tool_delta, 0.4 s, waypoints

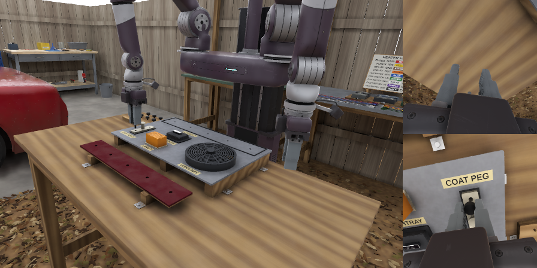R -241 312 955, 0 100 0, -73 0 68, 18. L 235 280 588, 0 100 0, 19 0 98, 35. Base. Camera 413, 2 35 94, 100 -5 0

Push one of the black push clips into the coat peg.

R499501508500500500482 L500500500500501500500 B500500500
